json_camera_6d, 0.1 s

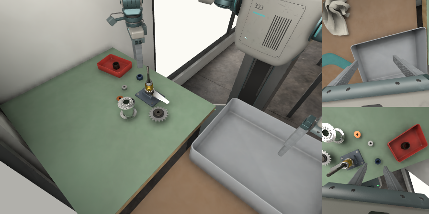R -101 -208 838, 1 66 75, -29 -72 63, 60. L 361 151 446, 1 66 76, -67 -56 49, 128. Base. Camera 1459, -1 -66 -75
{"right": {"position": [-0.101, -0.208, 0.838], "rotation": [-0.956, 0.225, -0.189, -0.294, -0.718, 0.631], "gripper": 0.060}, "left": {"position": [0.361, 0.151, 0.446], "rotation": [-0.740, 0.511, -0.438, -0.673, -0.556, 0.488], "gripper": 0.128}, "base": [0.000, 0.000, 0.000]}

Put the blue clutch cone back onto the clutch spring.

{"right": {"position": [-0.105, -0.176, 0.893], "rotation": [-0.956, 0.223, -0.192, -0.294, -0.719, 0.630], "gripper": 0.060}, "left": {"position": [0.361, 0.151, 0.446], "rotation": [-0.740, 0.510, -0.438, -0.673, -0.556, 0.489], "gripper": 0.128}, "base": [0.000, 0.000, 0.000]}
